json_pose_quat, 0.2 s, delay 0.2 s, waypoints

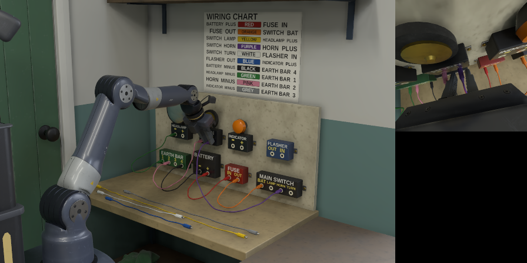R 719 20 975, 55 -1 -84, -1 -100 0, 22. Base. Camera -749 -1180 1432, 74 63 -22, 65 -76 0
{"arm": {"position": [0.719, 0.020, 0.975], "rotation": [0.002, 0.959, -0.003, 0.284], "gripper": 0.022}, "base": [0.000, 0.000, 0.000]}

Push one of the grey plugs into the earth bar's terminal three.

{"arm": {"position": [0.666, 0.021, 0.993], "rotation": [-0.014, 0.957, 0.046, 0.288]}}
